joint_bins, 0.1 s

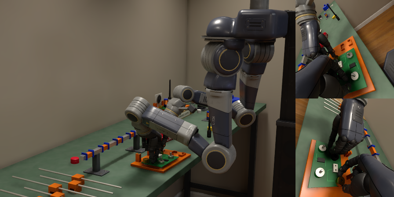R joints 42 22 -85 106 29 -70 -8, 374 25 39, 0 0 -100, 53 85 0, 0, tips 2 37 124, 29 60 125, 7 44 70, -10 41 63, -21 41 57. L joints 43 3 -37 107 42 -104 -77, 348 126 35, 1 -2 -100, -12 99 -2, 0, tips 16 -37 123, 16 -58 124, 6 -44 74, -10 -40 66, -21 -39 60. Torso joints 620. Base. Camera -312 1389 533, 47 -86 -19, -88 -48 1

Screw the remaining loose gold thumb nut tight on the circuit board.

128 128 128 128 128 128 128 1 130 128 128 128 128 128 128 128 128 128 128 128 128 128 128 128 128 128 128 128 128 128 21 128 129 128 128 127 128 128 128 128 128 128 128 128 128 128 128 128 128 128
